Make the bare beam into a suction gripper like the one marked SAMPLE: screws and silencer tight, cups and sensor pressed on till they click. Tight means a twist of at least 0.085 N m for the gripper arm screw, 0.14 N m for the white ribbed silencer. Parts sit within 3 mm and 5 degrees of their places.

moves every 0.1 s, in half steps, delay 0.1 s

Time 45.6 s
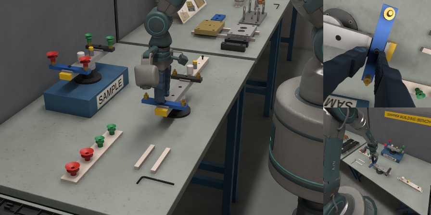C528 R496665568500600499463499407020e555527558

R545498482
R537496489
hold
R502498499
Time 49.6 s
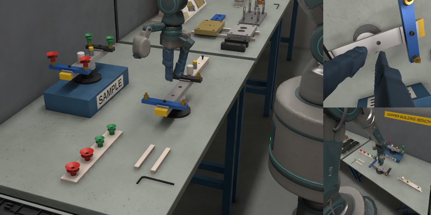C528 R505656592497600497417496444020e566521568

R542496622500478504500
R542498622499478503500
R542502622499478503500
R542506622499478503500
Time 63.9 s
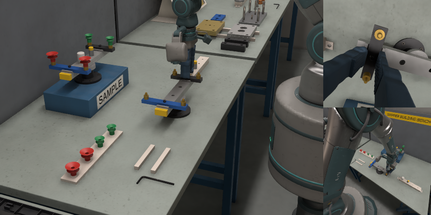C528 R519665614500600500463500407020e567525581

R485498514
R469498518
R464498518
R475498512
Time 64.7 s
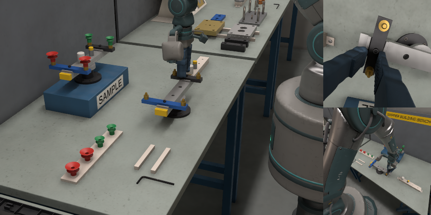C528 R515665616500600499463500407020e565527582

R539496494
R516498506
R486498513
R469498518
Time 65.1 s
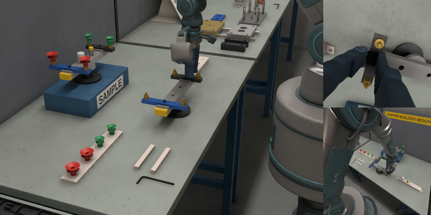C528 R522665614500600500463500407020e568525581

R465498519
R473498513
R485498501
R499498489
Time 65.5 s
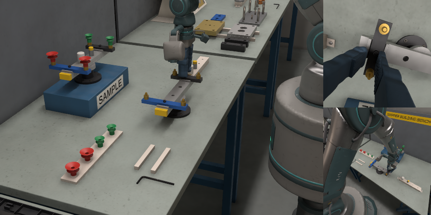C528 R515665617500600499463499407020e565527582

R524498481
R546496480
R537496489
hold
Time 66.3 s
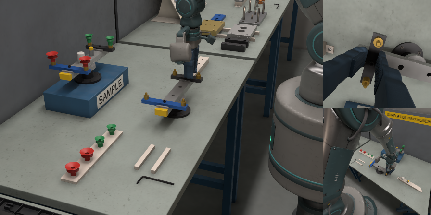C528 R521665614500600500463500407020e568525581

R486498513
R470498517
R466498517
R474498511
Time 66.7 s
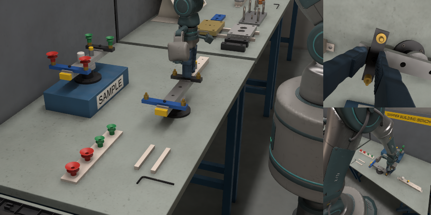C528 R519665615501600499463499407020e566526582

R483496502
R497496490
R524498481
R547498482
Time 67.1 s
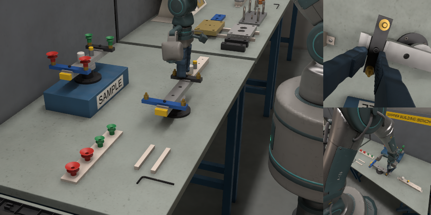C528 R515665616500600500463500407020e564527582

R538496497500496500500
R518496509500494500500
R503498514500498500500
R500498518500506500500
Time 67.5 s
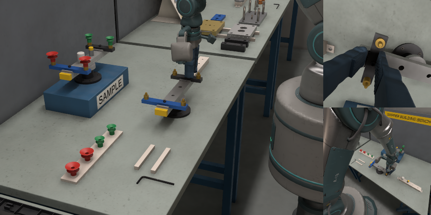C528 R521665614500600499465499406020e568525581

R494498521502514499500
R489498523503520501500
R485498525504524503500
R486498527505528502500
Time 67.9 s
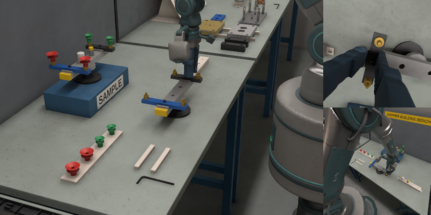C528 R521665614501600498459498409020e567526582

R491498527505530502500
R494498525505530502500
R497496526505530502500
R498496528504530500500
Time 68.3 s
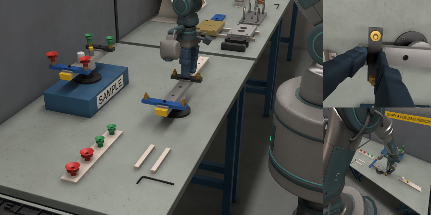C528 R518665615500600497441498419020e566526583

R500496527504530500500
R504496527506530499500
R506496526506532499500
R508496525504536500500
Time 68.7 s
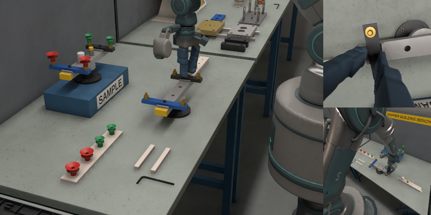C528 R517665617500600497425498434020e566527583

R511496523504538500500
R514496520506534499500
R512498510505520497500
R507498501504508498500
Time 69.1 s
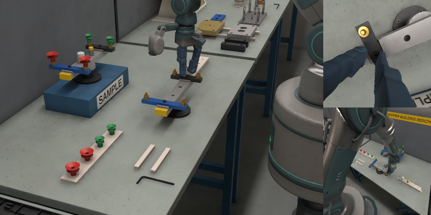C528 R517665618499600498410498456020e566527584

R501498493
R497498486
R497498486
hold
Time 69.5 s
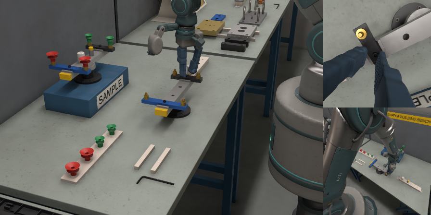C528 R517665617499600499408499460020e566526582

hold
hold
R505496497500484500500
R507496496500470500500
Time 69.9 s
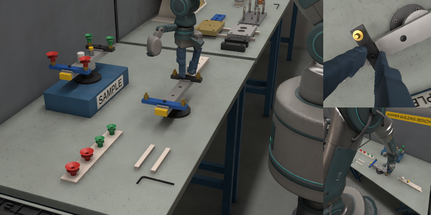C528 R516665616500600500409500459020e565526582

R508498494500464500500
R508498494502464499500
R508498494502464499500
R508498494500464500500
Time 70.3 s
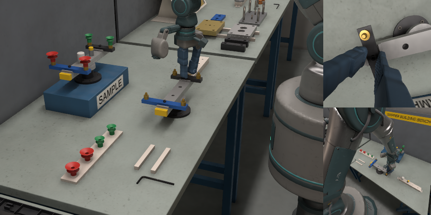C528 R518665615500600500421500438020e566526581

R509498496500466500500
R509498496500466500500
R508498494500464500500
R508498494500466500500
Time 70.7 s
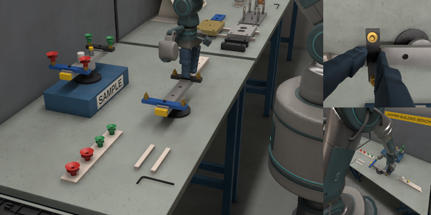C528 R519665615500600500440500420020e567525581

R511496495500468500500
R511496495500474500500
R510498502500484500500
R504498509
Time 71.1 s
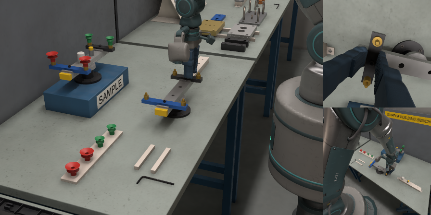C528 R521665614500600500461500408020e568524580

R486498513
R469498518
R464498518
R470498512
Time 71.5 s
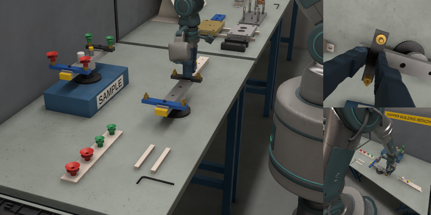C528 R519665615501600499463500407020e566526582

R483498502
R497496490
R526498481
R547496482
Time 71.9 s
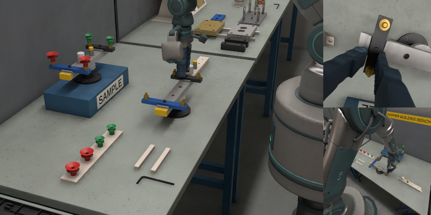C528 R515665616500600499463500407020e564527582

R538496495501496502500
R518498509500494500500
R503498516500498500500
R500498518502506499500
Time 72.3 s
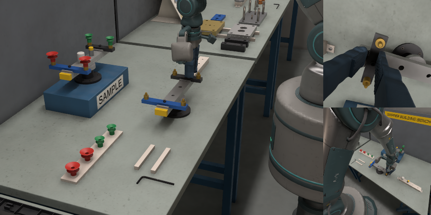C528 R521665614500600499465499406020e568525581

R494498521502514499500
R486500522503520501500
R485500525503524501500
R486500527504528503500
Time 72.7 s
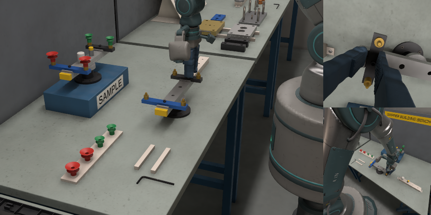C528 R521665614501600498459499409020e567525582

R488500526505530502500
R493500526505530502500
R497500526505530502500
R499500525505530502500
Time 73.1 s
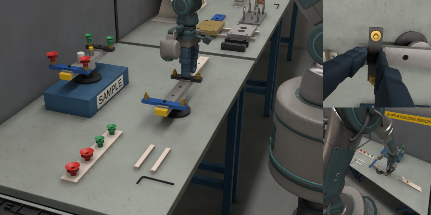C528 R518665616501600498441498419020e566526583

R500500527504530500500
R501500529504530500500
R504500527506534499500
R508500525506538499500
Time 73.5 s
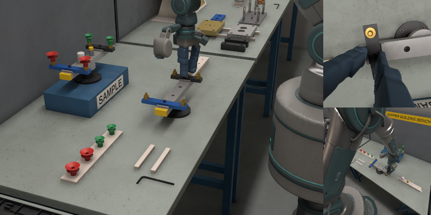C528 R517665617500600497426498433020e566527583

R511500523504538500500
R514500520504534500500
R512498510505522497500
R507498501505508497500
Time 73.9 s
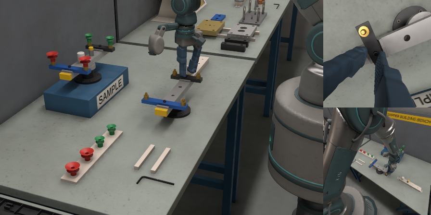C528 R517665618499600498410498456020e566527584

R501498493
R497498486
R497498486
hold
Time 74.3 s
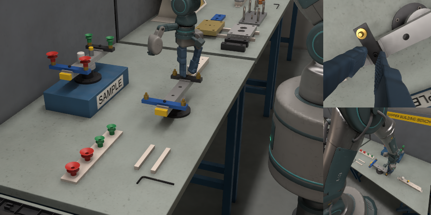C528 R517665617500600499409499459020e566526582

hold
hold
R504478509500490500504
R506462526500478500513
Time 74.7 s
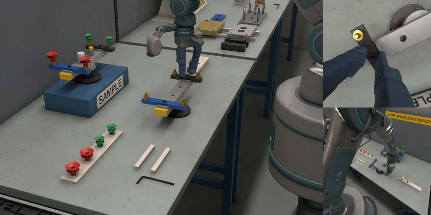C528 R516665616500600500409500459020e565526582

R512468561500460500500
R518490591500446500503
R520510608500438500500
R521520606500436500500
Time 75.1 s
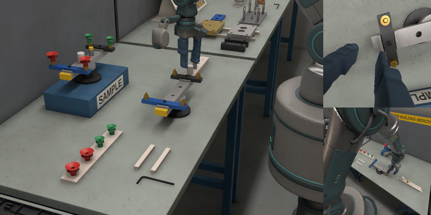C528 R518660628500600500423500436035e569526586

R520528595502440499500
R517532581502450499500
R511534555502468499500
R507530532503486501500
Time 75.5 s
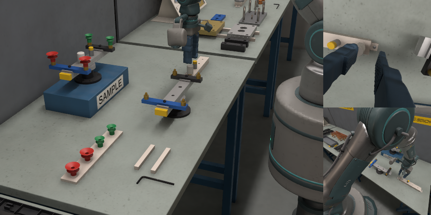C528 R522666649500600499458499409035e568535599

R503518512
hold
hold
hold
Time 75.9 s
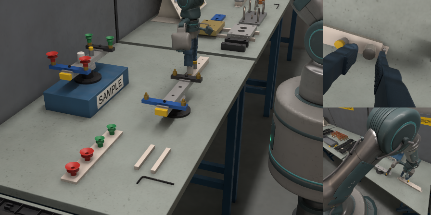C528 R523671653500600499463499407035e567538603

R500518500
R500538500
R502542499
R502528499502500499496
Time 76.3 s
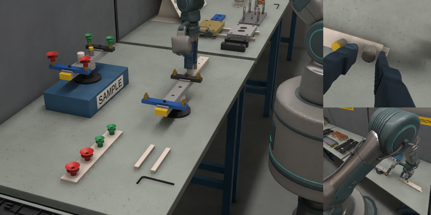C528 R523675654500600499463499407035e566541605

R503514501
R504502503
hold
hold
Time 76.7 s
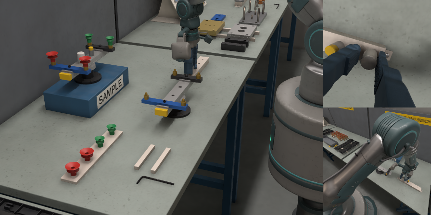C528 R523679654500600500463500407031e564543606

hold
R501498497500500500468
hold
hold
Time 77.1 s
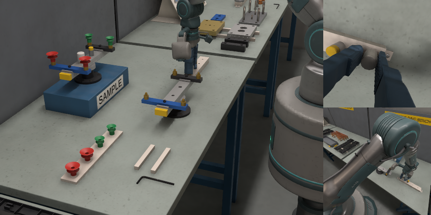C528 R523679655500600500463500407025e564543606

hold
R501492497
R501482497
R501476497
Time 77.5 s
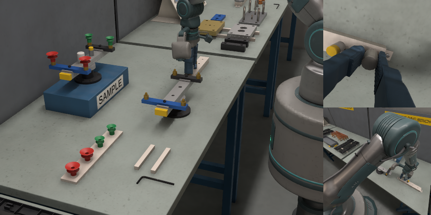C528 R523679655500600500463500407024e564543606

R501474497
R502478499
hold
hold
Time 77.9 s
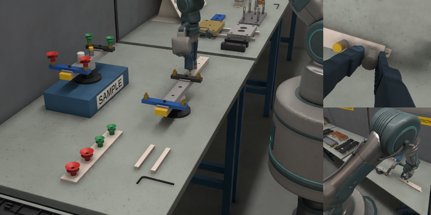C528 R523674655500600500463500407024e566541605

hold
R498474487500494500500
R496450473500486500500
R490434443500478500500
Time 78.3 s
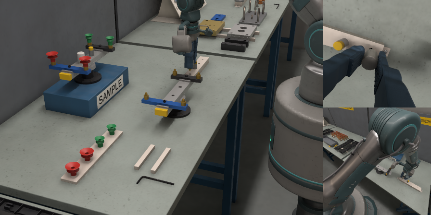C528 R523671653500600500466500406024e566540604

R483434415500474500500
R478438395500470500500
R477446384500468500500
R476458378500466500500
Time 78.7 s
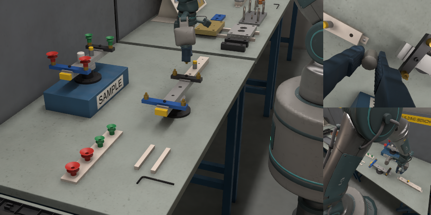C528 R519658635500600501486501401024e569528591

R474466375497466499500
R472474374497468499500
R472484374498468501500
R474496375498468501500
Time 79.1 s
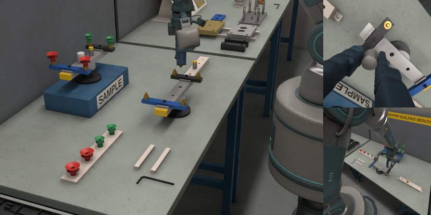C528 R513652609500600501510501400024e571521575

R477508380498468501500
R480526401498476501500
R485540425497484499500
R491544453
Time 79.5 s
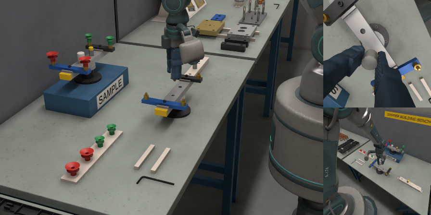C528 R508655587500600502529502404024e568519564

R496538478498498501500
R501522493
hold
hold
